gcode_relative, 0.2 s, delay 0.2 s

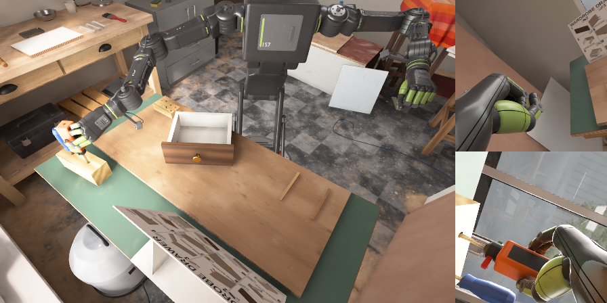R 577 -698 1014, 6 -94 -33, 100 6 2, 36, tips 16 21 124, 23 73 125, 6 72 125, -10 41 59, -21 39 53. L 502 362 1099, 48 -13 -87, -84 23 -50, 0, tips 35 -65 102, 21 -42 64, 5 -40 64, -10 -37 59, -22 -38 54. Base. Camera 1139 -183 1594, -67 -1 -74, -3 100 1

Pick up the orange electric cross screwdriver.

T1 G91 G1 X-0.4 Y-0.1 Z23.1 A0.0 B0.0 C0.0 S21.0
T1 M100 (thumb) -1.2 0.0 0.3
T1 M100 (ring) 0.0 0.9 -1.4
